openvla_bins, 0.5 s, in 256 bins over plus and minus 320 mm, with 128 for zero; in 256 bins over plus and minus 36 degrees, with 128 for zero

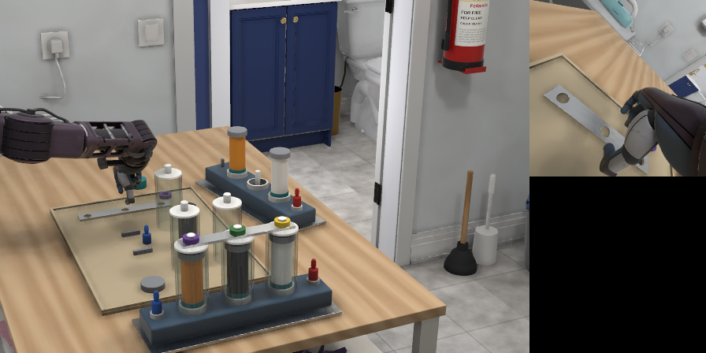R -315 51 1983, -1 92 39, -39 -36 85, 34, tips 13 7 92, 12 71 93, 5 37 62, -8 34 56, -18 33 50. Base. Camera 847, 1 -92 -38

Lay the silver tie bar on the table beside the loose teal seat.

127 134 130 128 128 128 81 129 131 127 129 126 127 128 128 128 128 128 128 128 128 128 128 128 128
